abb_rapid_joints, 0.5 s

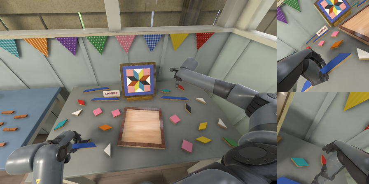R joints 34 74 -42 88 47 -58 61, 645 -494 131, 1 1 -100, 86 -51 1, 96, tips 17 -13 122, 29 106 123, 6 107 125, -13 40 67. L joints -21 6 -12 140 7 -83 -5, 404 214 72, -1 -1 -100, -97 25 1, 21, tips 17 -27 123, 25 -65 124, 6 -65 124, -13 -41 61. Torso joints 707. Base. Camera 129 -26 626, 69 -22 -69, -30 -95 0
T_ROB_R: MoveAbsJ [33.6,74.3,-42.1,88.3,47.3,-57.7,61.0], vmax, fine, tool0;
T_ROB_R: g_MoveTo 96.0;
T_ROB_R: Set_thumb [16.8,-13.0,121.8];
T_ROB_R: Set_index [29.1,106.0,123.5];
T_ROB_R: Set_middle [5.6,107.0,124.6];
T_ROB_R: Set_ring [-13.1,39.9,66.5];
T_ROB_L: MoveAbsJ [-20.7,5.5,-12.0,140.0,6.5,-83.1,-5.2], vmax, fine, tool0;
T_ROB_L: g_MoveTo 20.8;
T_ROB_L: Set_thumb [16.8,-27.5,123.3];
T_ROB_L: Set_index [25.1,-64.8,124.2];
T_ROB_L: Set_middle [5.6,-64.7,124.1];
T_ROB_L: Set_ring [-13.3,-41.2,60.7];
Set_torso [707.1];
Set_base [0.0,0.0,0.0];

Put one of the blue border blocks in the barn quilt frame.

T_ROB_R: MoveAbsJ [33.7,74.4,-42.2,88.6,47.0,-58.0,61.2], vmax, fine, tool0;
T_ROB_R: Set_thumb [16.8,-12.7,121.9];
T_ROB_R: Set_index [29.1,105.9,123.5];
T_ROB_R: Set_ring [-13.0,39.9,66.4];
T_ROB_L: MoveAbsJ [-1.1,13.6,-25.1,125.2,4.3,-82.1,14.2], vmax, fine, tool0;
T_ROB_L: g_MoveTo 5.8;
T_ROB_L: Set_thumb [17.4,-31.4,122.8];
T_ROB_L: Set_index [25.2,-62.9,123.6];
T_ROB_L: Set_middle [5.6,-63.1,123.8];
T_ROB_L: Set_ring [-13.2,-41.3,60.1];
Set_base [-0.2,0.0,0.0];
